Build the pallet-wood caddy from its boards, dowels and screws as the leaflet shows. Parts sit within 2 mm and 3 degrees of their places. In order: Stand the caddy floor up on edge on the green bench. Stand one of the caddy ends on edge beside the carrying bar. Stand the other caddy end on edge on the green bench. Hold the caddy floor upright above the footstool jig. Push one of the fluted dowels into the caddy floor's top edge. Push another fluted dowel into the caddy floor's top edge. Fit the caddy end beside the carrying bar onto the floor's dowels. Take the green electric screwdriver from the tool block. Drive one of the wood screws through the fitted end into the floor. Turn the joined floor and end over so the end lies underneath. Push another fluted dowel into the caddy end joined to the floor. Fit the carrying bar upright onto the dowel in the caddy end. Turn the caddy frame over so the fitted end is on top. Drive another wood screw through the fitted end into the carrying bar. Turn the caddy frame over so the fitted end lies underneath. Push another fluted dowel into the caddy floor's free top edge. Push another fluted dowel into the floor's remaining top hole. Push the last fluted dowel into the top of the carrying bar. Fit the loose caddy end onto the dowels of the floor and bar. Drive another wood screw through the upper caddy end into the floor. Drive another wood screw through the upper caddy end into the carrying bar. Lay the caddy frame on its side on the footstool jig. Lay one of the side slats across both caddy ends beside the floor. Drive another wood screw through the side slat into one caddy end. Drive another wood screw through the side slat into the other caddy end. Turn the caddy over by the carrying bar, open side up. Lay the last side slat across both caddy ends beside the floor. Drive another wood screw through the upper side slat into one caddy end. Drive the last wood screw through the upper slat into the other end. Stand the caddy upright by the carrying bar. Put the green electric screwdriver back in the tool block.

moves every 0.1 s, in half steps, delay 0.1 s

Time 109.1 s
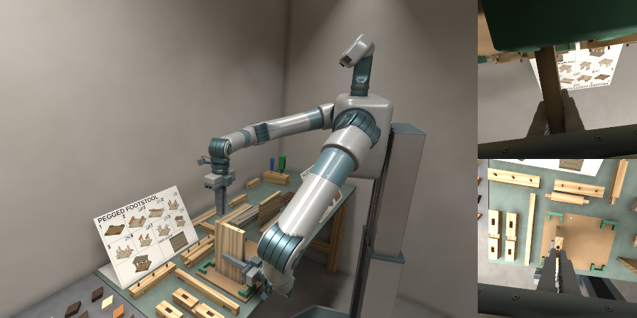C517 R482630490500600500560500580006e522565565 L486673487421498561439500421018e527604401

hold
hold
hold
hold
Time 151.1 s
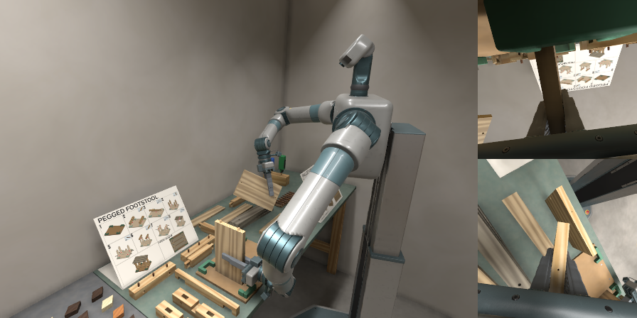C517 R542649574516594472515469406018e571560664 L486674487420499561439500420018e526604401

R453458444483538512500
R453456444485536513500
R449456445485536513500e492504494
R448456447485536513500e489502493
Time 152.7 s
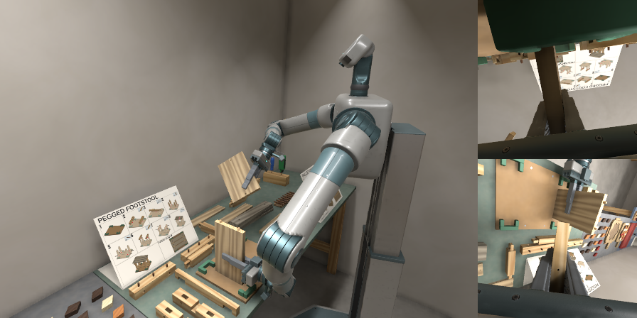C517 R505624535446573458458433438018e558581646 L486674487421499561439500421018e526604401

R467478443488534527500
R471480442488532527500
R476484443488532527500
R479486441488530527500
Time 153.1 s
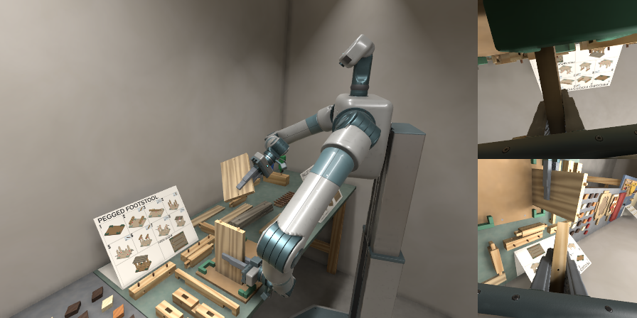C517 R500621526430562464458424451018e555592635 L486674487421499561439500421018e526604401

R483488440486530529500
R485490440484530530500
R489492438484530530500
R493494437484530530500
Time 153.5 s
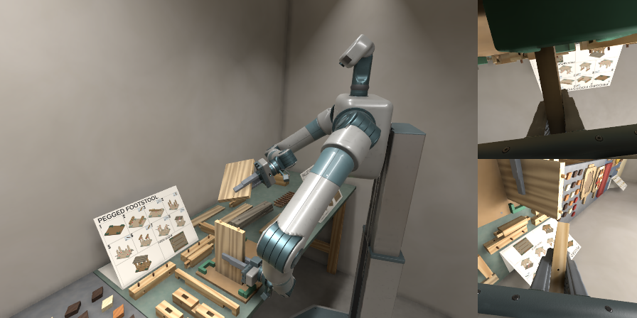C517 R496619514414544475465412468018e555610613 L486674487421499561439500421018e526604401

R495496437485528532500
R497498438483528533500
R499498437482526531500e522548397
R500498439482526531500e521540399
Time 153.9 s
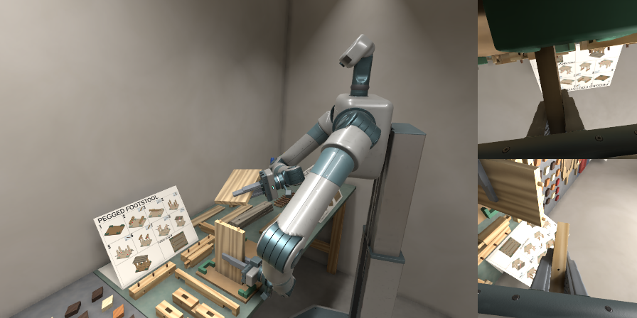C517 R495619504405527486476405481018e558620598 L486674487421499561439500421018e526604401

R502498439482524529500
R504502440482522529500
R506508446483520526500
R506518454486516521500
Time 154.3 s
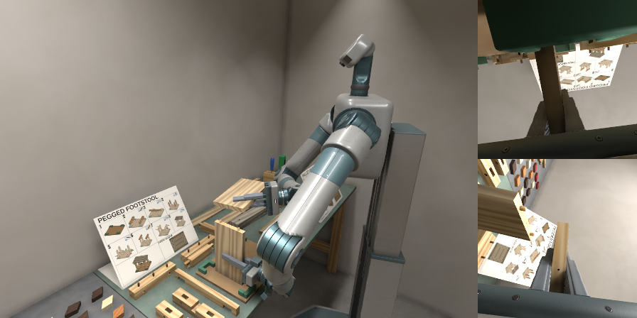C517 R495620494400509499491401495018e562627580 L486674487421499561439500421018e526603401

R506534471492510515500
R504546486496506508500
R503544497e510508491
R504534499e505504496
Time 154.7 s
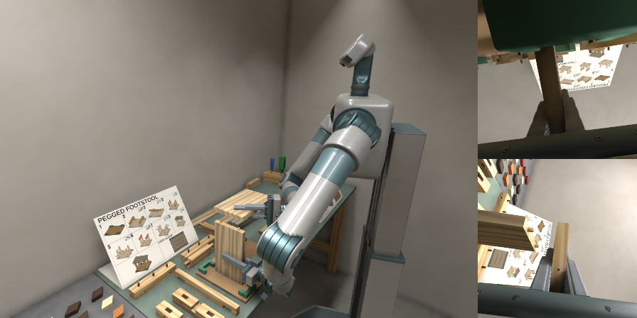C517 R495627488400500505500400501018e568631570 L486674487421499561439500421018e526604401

R503518501
hold
hold
hold
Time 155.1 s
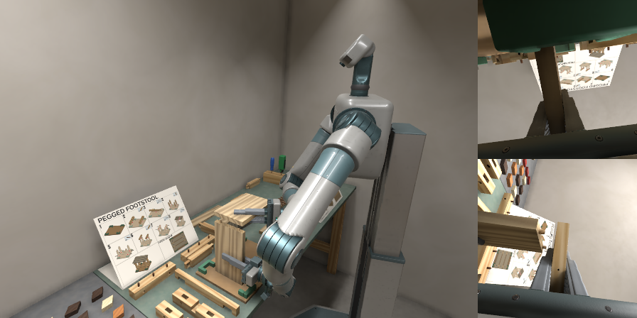C517 R495630488400501505499400501018e568631569 L486674487421499561439500421018e526604401

hold
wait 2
R503494501
hold
hold
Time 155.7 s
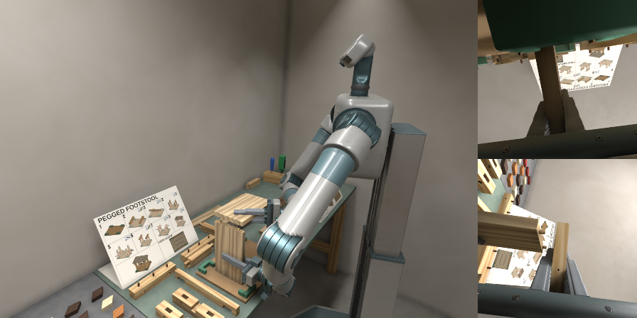C517 R495630488400501505499400501018e568631570 L486674487421499561439500421018e526604401

hold
R503500501
R503506501503500501500
R504512501
R504518501
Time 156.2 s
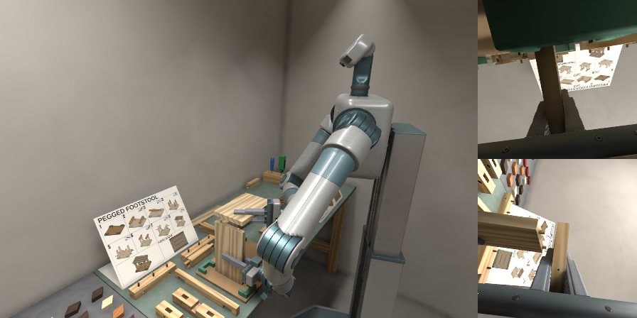C517 R495631488400500505500400500018e568631569 L486674487421499561439500421018e526604401

R504518501
R504516501
R503514501
R503512501
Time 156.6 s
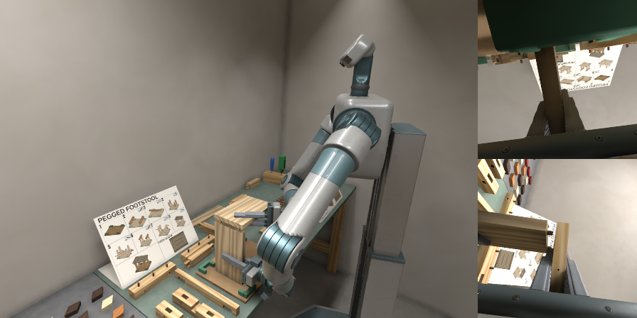C517 R495634488400500505500400500018e570632569 L486674487421499561439500421018e526604401

R503510501
R503508501
hold
hold
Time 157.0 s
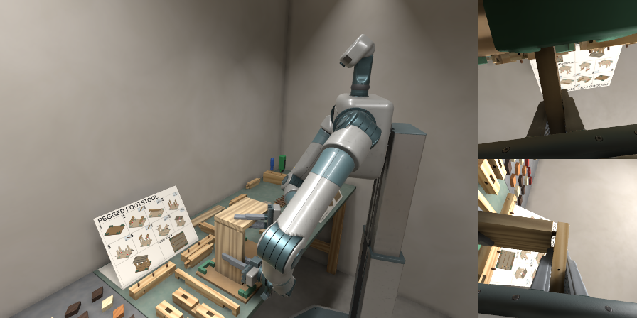C517 R495635488400499505501400500018e570632569 L486674487421499561439500421018e526604402

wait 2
R503508501503500495500
R503512501
R503518501503500491500
R503526501504500486500
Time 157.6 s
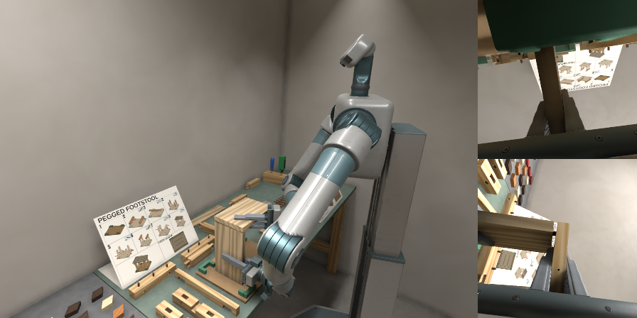C517 R495636488400499505501400500018e570632569 L486674487421499561439500421018e526604401

R503532501507500483500e498500501
R503540501508500479500
R503542501507500477500
R503546503507500475500
